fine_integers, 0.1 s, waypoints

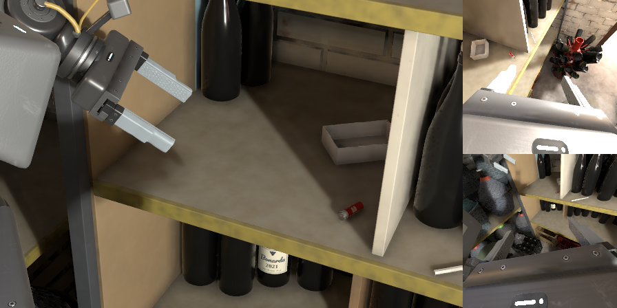R 447 -82 240, 8 93 -35, 100 -8 3, 110. L 350 446 268, 75 -32 -57, -49 -85 -17, 92. Camera 117 -385 745, 30 79 -53, 94 -34 2
44721,-8230,24035,-15241,-14443,-10902,11000,35018,44621,26772,25858,-8180,14050,9200

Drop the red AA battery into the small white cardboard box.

44708,-8300,24043,-15229,-14440,-10904,11000,39435,45915,23047,25904,-6723,13938,8100
